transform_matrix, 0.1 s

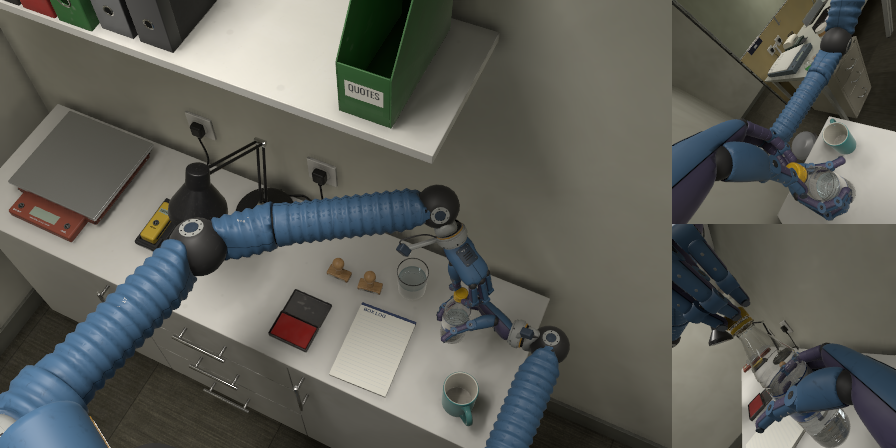R 729 -255 159, -60 79 -11, 80 61 0, 40, tips 14 10 146, 22 66 141, 6 64 141, -11 72 138. L 757 -269 286, 1 0 -100, 37 93 0, 27, tips 15 -21 145, 23 -62 142, 6 -63 143, -10 -58 137. Camera 15 -432 1741, 46 28 -84, 45 -89 -5
right matrix: -0.068 0.795 -0.602 0.729 0.085 0.606 0.791 -0.255 0.994 0.003 -0.109 0.159; gripper: 0.040; thumb: 0.014 0.010 0.146; index: 0.022 0.066 0.141; middle: 0.006 0.064 0.141; ring: -0.011 0.072 0.138
left matrix: -0.929 0.371 0.008 0.757 0.371 0.929 0.001 -0.269 -0.007 0.003 -1.000 0.286; gripper: 0.027; thumb: 0.015 -0.021 0.145; index: 0.023 -0.062 0.142; middle: 0.006 -0.063 0.143; ring: -0.010 -0.058 0.137

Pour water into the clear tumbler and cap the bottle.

right matrix: -0.084 0.711 -0.699 0.727 0.082 0.704 0.706 -0.258 0.993 0.002 -0.117 0.161; gripper: 0.025; thumb: 0.016 0.028 0.147; index: 0.022 0.053 0.138; middle: 0.006 0.059 0.140; ring: -0.011 0.068 0.137
left matrix: -0.681 0.733 0.006 0.757 0.733 0.681 -0.002 -0.270 -0.005 0.003 -1.000 0.285; gripper: 0.012; thumb: 0.015 -0.037 0.145; index: 0.021 -0.053 0.139; middle: 0.006 -0.057 0.140; ring: -0.010 -0.059 0.137
